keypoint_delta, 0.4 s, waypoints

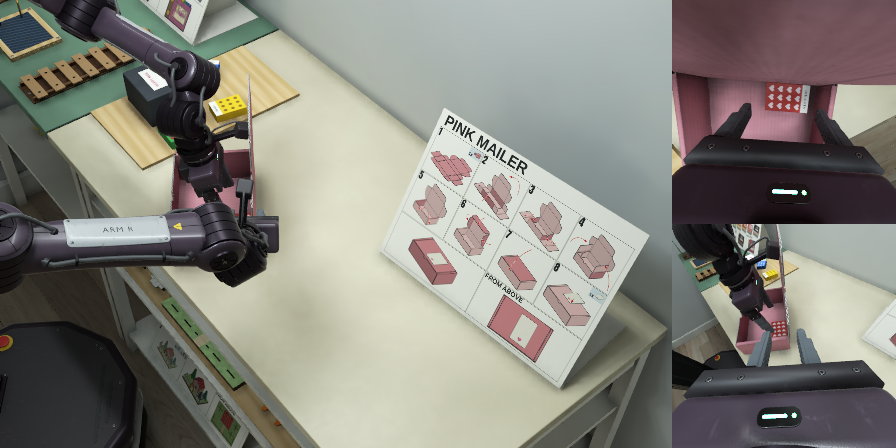R -153 1081 1044, -5 49 87, 100 3 3, 36. L -208 1200 1200, 28 96 2, 7 0 -100, 93. Base. Camera 2090, 0 73 69, 100 0 0

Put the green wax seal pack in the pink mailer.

R500500501500500499500500499 L475480612486505500487504500 B500500500
